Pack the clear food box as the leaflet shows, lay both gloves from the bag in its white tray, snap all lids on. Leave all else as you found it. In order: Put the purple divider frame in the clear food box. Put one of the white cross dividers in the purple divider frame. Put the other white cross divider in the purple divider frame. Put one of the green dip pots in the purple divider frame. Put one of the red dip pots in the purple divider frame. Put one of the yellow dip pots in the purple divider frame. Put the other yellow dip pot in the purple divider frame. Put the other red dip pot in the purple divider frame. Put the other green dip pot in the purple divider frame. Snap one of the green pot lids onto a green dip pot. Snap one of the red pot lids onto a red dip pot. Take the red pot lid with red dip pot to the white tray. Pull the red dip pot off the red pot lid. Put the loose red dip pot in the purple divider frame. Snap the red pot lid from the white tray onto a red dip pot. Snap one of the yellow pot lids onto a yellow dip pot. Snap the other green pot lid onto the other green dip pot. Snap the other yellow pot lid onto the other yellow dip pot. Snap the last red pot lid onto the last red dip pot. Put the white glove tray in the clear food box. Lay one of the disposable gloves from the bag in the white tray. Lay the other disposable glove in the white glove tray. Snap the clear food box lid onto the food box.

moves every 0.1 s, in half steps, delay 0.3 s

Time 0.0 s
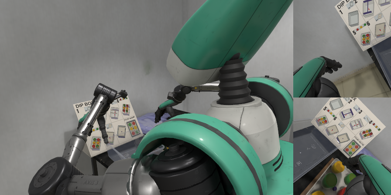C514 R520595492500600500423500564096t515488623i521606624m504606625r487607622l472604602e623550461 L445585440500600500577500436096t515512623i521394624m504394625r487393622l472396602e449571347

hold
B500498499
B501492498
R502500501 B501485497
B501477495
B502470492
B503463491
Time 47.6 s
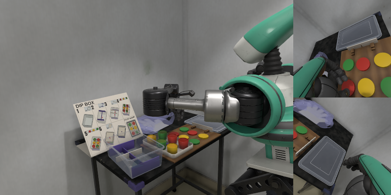C514 R641586558500600500435500576096t515488623i521606624m504606625r487607622l472604602e720578501 L545603533500600500459500409015t515468624i523438625m507438625r490460566l479461559e507550432

L574500574501532501500e579516588
L572504575501532501500e593516583
L567526566503524500500e595520573
L556548557503514500500e592526558
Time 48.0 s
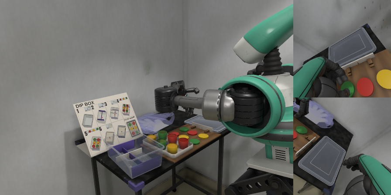C514 R641586558500600500435500576096t515488623i521606624m504606625r487607622l472604602e720579501 L561603548501600499438500421015t515468624i523438625m507438625r490460566l479461559e519553452

L540556542503506500500e576526540
L524552527
L509530513
hold
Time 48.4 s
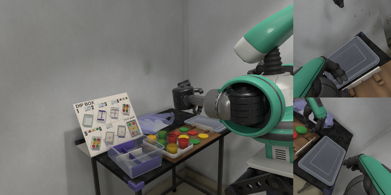C514 R642586558500600500435500576096t515488623i521606624m504606625r487607622l472604602e720578501 L576609562500600499425500434015t515468624i523438625m507438625r490460566l479461559e540557467

hold
hold
L497518500
L497536500499502501500
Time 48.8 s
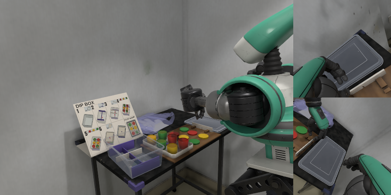C514 R641586558500600500435500576096t515488623i521606624m504606625r487607622l472604602e720578501 L580616566500600500424500435015t515468624i523438625m507438625r490460566l479461559e548561470

L500542500
L501536499
L499532499501500501500
L500526500
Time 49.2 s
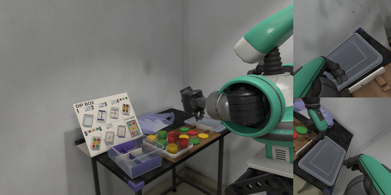C514 R641586558500600500435500576096t515488623i521606624m504606625r487607622l472604602e720578501 L579620566500600500424500435015t515468624i523438625m507438625r490460566l479461559e549562470

L501516499
hold
hold
hold
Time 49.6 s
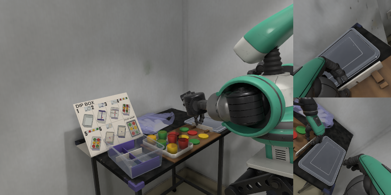C514 R641586558500600500435500576096t515488623i521606624m504606625r487607622l472604602e720578501 L579627566499600500424499435015t515468624i523438625m507438625r490460566l479461559e552566471

Lt500495500i500504500m500505500
hold
Lt500495500i500504500m500505500
Lt500495500i500504500m500505500
Lt500495500i500504500m500505500
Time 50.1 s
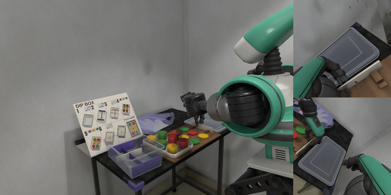C514 R641586558500600500435500576096t515488623i521606624m504606625r487607622l472604602e720578501 L580628566499600500424499435010t515466625i523440625m507440625r490460566l479461559e552566471

Lt500495500i500505500m500505500
Lt500500499m500500499
L500500500t501490497i499503499m499504498r500500499l500500499
Lt502482493i498505497m499507496r500500497l501500498
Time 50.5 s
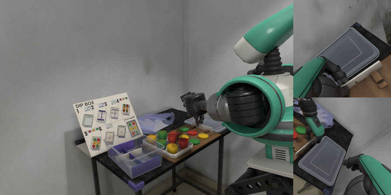C514 R641586558500600500435500576096t515488623i521606624m504606625r487607622l472604602e720578501 L580628566499600500424499435001t515461625i524445625m507445626r490460566l479461559e552566471

Lt503477491i498508496m499510495l501500497
L500490500r500500497
L500472500t502480492i498509496r500500497l501500497
L497450497r500500497
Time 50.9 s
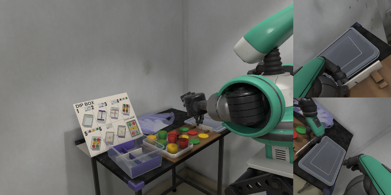C514 R641586558500600500435500576096t515488623i521606624m504606625r487607622l472604602e720578501 L580628566499600500424499435000t515460624i523445625m507446625r490460564l479461558e552566471

L495428494r500500497l500500498
L477426480500492500500r500500497l500500498e435462478
L457442458499480499500e401464452
L438460437499472499500r500499498l500499498e389470433
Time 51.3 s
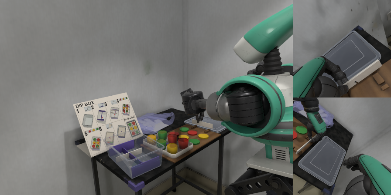C514 R641586558500600500435500576096t515488623i521606624m504606625r487607622l472604602e720578501 L579620566499600500424499435000t515459624i523445625m507446625r490460561l479461555e549564470

L430466428499470499500e397470421
L428468425499468499500e410468417
L428472425499468499500r499499499l500499499e421470415
L426476424499468499500e433470413
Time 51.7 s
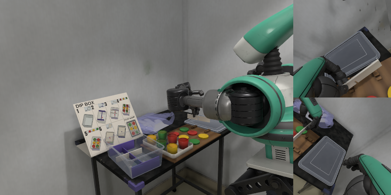C514 R641586559500600500435500576096t515488623i521606624m504606625r487607622l472604602e720579501 L569608556499600500434500424000t515459624i523445625m507446625r491460558l479460552e531557462

L424484424499468499500
L424490424499468499500r500499499l500499499
L422496422497468500500
L422500422497470500500e468488408
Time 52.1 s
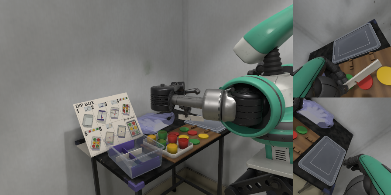C514 R641586558500600500435500576096t515488623i521606624m504606625r487607622l472604602e720579501 L553602541500600501454500411000t515459624i523445625m507446625r490459557l478459551e513550444

L424502423499470501500e475488407
L424500423499468501500e482494408
L425500422497468500500e488500409
L425500422499470499500e495500410
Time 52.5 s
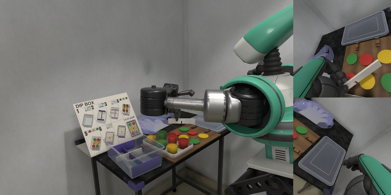C514 R641586558500600500435500576096t515488623i521606624m504606625r487607622l472604602e720579501 L536601524500600500476500403000t515459624i523445625m507446625r490458556l478458551e503547424

L424500423499470499500e501502411
L422500425499468501500e506502417
L424502423499468501500e511504423
L425498425499470499500
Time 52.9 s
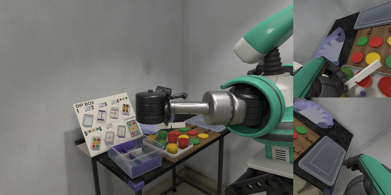C514 R641586558500600500435500576096t515488623i521606624m504606625r487607622l472604602e720579501 L520601508500600501499501400000t515459624i523445625m507446625r490458556l478458551e500546404

L425498425499470499500
L425502422499470501500
L425500422499470501500
L425500425500468500500
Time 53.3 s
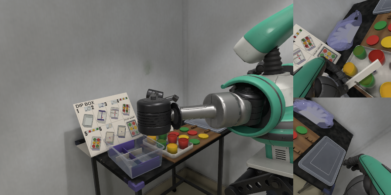C514 R641586558500600500435500576096t515488623i521606624m504606625r487607622l472604602e720578501 L503601492500600500522500403000t515459624i523445625m507446625r490458556l478458551e502547386

L428500428500470500500
L436500434499474501500
L452498452497480500500
L469498471499488499500
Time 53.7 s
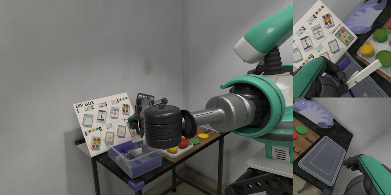C514 R641586558500600500435500576096t515488623i521606624m504606625r487607622l472604602e720578501 L486601476500600500544500410000t515459624i523445625m507446625r490458556l478458551e507549371

L487500488500494500500t501481492i499509497r500499500
L497500497
hold
hold
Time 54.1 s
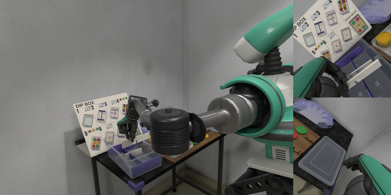C514 R641586558500600500435500576096t515488623i521606624m504606625r487607622l472604602e720578501 L477601467501600500555499417000t515459624i523445625m507446625r490458556l478458551e511550365

L501522499503504506500
L503546495504506510500
L503564495
L501570499
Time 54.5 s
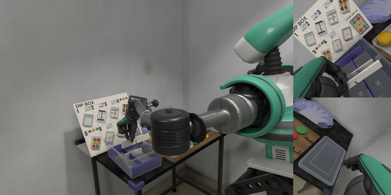C514 R641586558500600500435500576096t515488623i521606624m504606625r487607622l472604602e720578501 L477602467499600500555500417000t515459624i524445625m507446625r490457556l478458550e511550364

L500560500
L500540500
L501518499
L501506499
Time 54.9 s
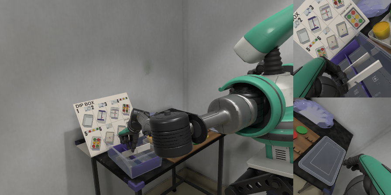C514 R641586558500600500435500576096t515488623i521606624m504606625r487607622l472604602e720578501 L477616466496600501553503415000t515459624i524445625m507446625r490457556l478458550e511552364

hold
hold
L500502500504500499500
L499506501506498497500
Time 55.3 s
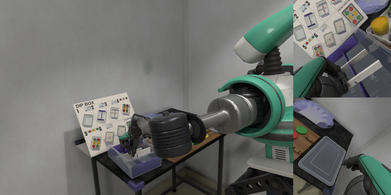C514 R641586558500600500435500576096t515488623i521606624m504606625r487607622l472604602e720578501 L477619466496600502553504416000t515459624i524445625m507446625r490457556l478458550e511552364

L499508499
L500506500
L500504500
L500504500
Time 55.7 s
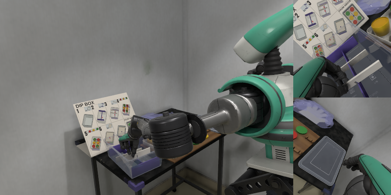C514 R641586558500600500435500576096t515488623i521606624m504606625r487607622l472604602e720578501 L477620466497600504554505416000t515459624i524445625m507446625r490457556l478458550e511552364

hold
hold
L500500500
hold
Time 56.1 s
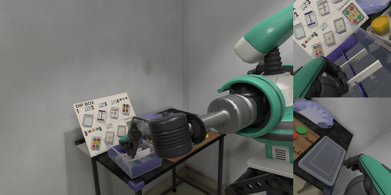C514 R641586558500600500435500576096t515488623i521606624m504606625r487607622l472604602e720578501 L477622466497600504554505416000t515459624i524445625m507446625r490457556l478458550e511552364

L500502500
L500510500
L500516500
L500514500
L499508501
L500504500
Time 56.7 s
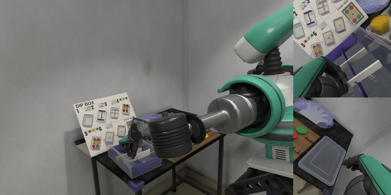C514 R641586558500600500435500576096t515488623i521606624m504606625r487607622l472604602e720578501 L477623466497600504554505416000t515459624i524445625m507446625r490457556l478458550e511553364

L501502499
L501502499
L500502500
hold
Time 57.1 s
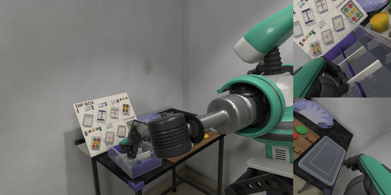C514 R641586558500600500435500576096t515488623i521606624m504606625r487607622l472604602e720578501 L477625466497600504554505416000t515459624i524445625m507446625r490457556l478458550e510553365

hold
hold
L500506500
L500512500
L500514500
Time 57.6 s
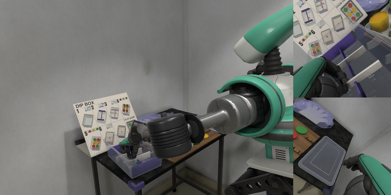C514 R641586558500600500435500576096t515488623i521606624m504606625r487607622l472604602e720578501 L477626466497600504554505416000t515459624i524445625m507446625r490457556l478458550e510553365

L500514500
hold
L501502499
hold
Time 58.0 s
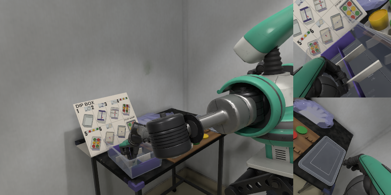C514 R641586558500600500435500576096t515488623i521606624m504606625r487607622l472604602e720578501 L477628466497600504554505416000t515459624i524445625m507446625r490457556l478458550e510553366

hold
hold
Lt501482493i498510496
Lt501491497i499505498m499505498
Lt500499500i499500500m500501500
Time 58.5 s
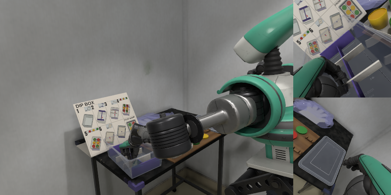C514 R641586558500600500435500576096t515488623i521606624m504606625r487607622l472604602e720578501 L477629466497600504554505416000t515459624i524445625m507446625r490457556l478458550e510554366

L500500500t500501500i500499500m500499500
Lt500501500i500498500m500498500
Lt500502500i500498500m500498500
Lt500502500i500497500m500497500
Lt500509500i500492500m500492500r500502503l500501503
Lt500513500i500487500m500488500r500503504
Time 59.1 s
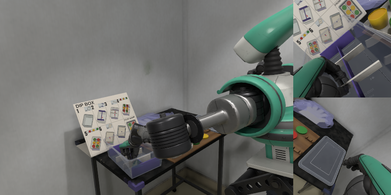C514 R641586558500600500435500576096t515488623i521606624m504606625r487607622l472604602e720578501 L477629466497600504554505416003t515461625i524443625m507444626r490457556l478458550e510554366

Lt500517500i500484500m500484500r500502506l501502506
Lt500518500i500483500m500483500l501501503
Lt500518500i500483500m500483500
Li500490500r500500502l500500502
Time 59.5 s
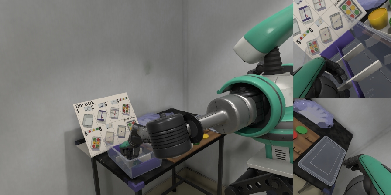C514 R641586558500600500435500576096t515488623i521606624m504606625r487607622l472604602e720578501 L477629466497600504554505416024t515472625i523433626m507433626r490460559l478459553e510554366

Li500495500r500500502
Lr500500502
Lr500500502l500500502
hold
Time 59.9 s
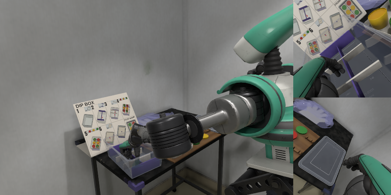C514 R641586558500600500435500576096t515488623i521606624m504606625r487607622l472604602e720578501 L477629466497600504554505416062t514491625i524414626m507414626r490460563l478461557e510554366

hold
L500498500
L500482500
L500452500
L500424500
L500406500
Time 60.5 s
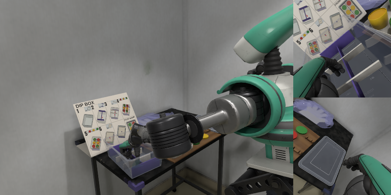C514 R641586558500600500435500576096t515488623i521606624m504606625r487607622l472604602e720578501 L477628466497600504554505416064t515493625i524414626m507414626r490460566l478461559e510554366

L508408509500506500500
L521428521500514500500
L535454536499522499500
L544480549497530500500
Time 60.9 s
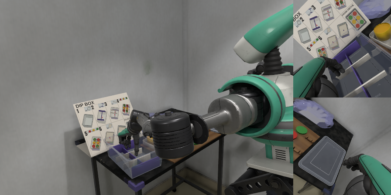C514 R641586558500600500435500576096t515488623i521606624m504606625r487607622l472604602e720578501 L477611466496600504554506416064t515493625i524414626m507414626r490460566l478461559e512552363

L549496555497536500500
L552502555497538497500
L552502555499538499500
L555502555499536499500e477496550
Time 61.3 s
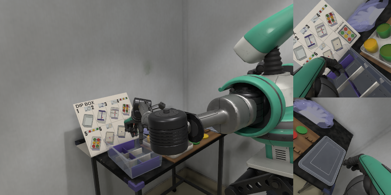C514 R641586558500600500435500576096t515488623i521606624m504606625r487607622l472604602e720578501 L485603475497600504537504407064t515493625i524414626m507414626r490460566l478461559e510551366

L555502555499536499500
L553500557499538499500
L552502555499536499500
L552502555499536499500
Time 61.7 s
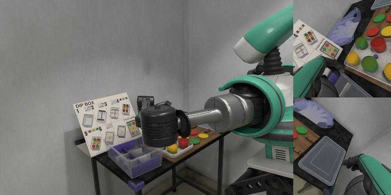C514 R641586558500600500435500576096t515488623i521606624m504606625r487607622l472604602e720578501 L497604486499600502510502401064t515493625i524414626m507414626r490460566l478461559e505551376

L545502548500532500500
L535500536500524500500
L521500521500514500500
hold
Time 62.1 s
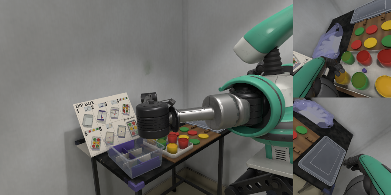C514 R641586558500600500435500576096t515488623i521606624m504606625r487607622l472604602e720579501 L509604498500600501483501402064t515493625i524414626m507414626r490460566l478461559e501551389

hold
hold
hold
L501526501
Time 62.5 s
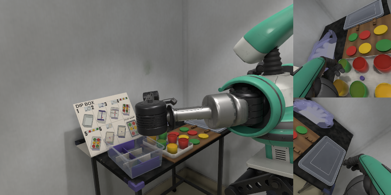C514 R641586558500600500435500576096t515488623i521606624m504606625r487607622l472604602e720579501 L513605502500600501474501403064t515493625i524414626m507414626r490460566l478461559e501552396

L501552501499500501500e500506506
L501564499
L500558500500500500500
L501554499
